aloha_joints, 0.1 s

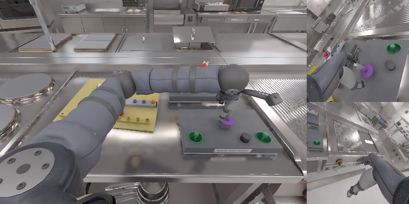R joints 126 69 -81 108 -88 98 -140, 458 -330 350, 0 0 -100, 100 0 0, 96, tips 15 -12 123, 21 106 124, 4 106 125, -13 107 122, -28 104 102. L joints 81 34 -74 103 49 -91 66, 596 124 114, 2 4 -100, -100 -7 -2, 60, tips 15 -10 124, 24 -84 126, 6 -84 126, -10 -40 62, -22 -40 56. Torso joints 678. Base. Head 41 39. Camera 115 55 500, 58 51 -64, 66 -75 0
[1.420, 0.600, -1.286, 1.800, 0.851, -1.580, 1.156, 0.62, 0.015, -0.010, 0.124, 0.024, -0.084, 0.126, 0.006, -0.084, 0.126, -0.010, -0.040, 0.062, -0.022, -0.040, 0.056, 2.199, 1.198, -1.415, 1.892, -1.532, 1.705, -2.446, 1.00, 0.015, -0.012, 0.123, 0.021, 0.106, 0.124, 0.004, 0.106, 0.125, -0.013, 0.107, 0.122, -0.028, 0.104, 0.102, 0.678, 0.000, 0.000, 0.000, 0.723, 0.689]

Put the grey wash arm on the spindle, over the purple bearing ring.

[1.416, 0.731, -1.270, 1.889, 0.886, -1.590, 1.169, 0.64, 0.015, -0.008, 0.124, 0.024, -0.085, 0.126, 0.006, -0.085, 0.126, -0.010, -0.040, 0.063, -0.022, -0.040, 0.058, 2.201, 1.197, -1.415, 1.890, -1.532, 1.706, -2.446, 1.00, 0.015, -0.012, 0.123, 0.021, 0.106, 0.124, 0.004, 0.106, 0.125, -0.013, 0.107, 0.122, -0.028, 0.104, 0.102, 0.677, 0.000, 0.000, 0.000, 0.723, 0.689]
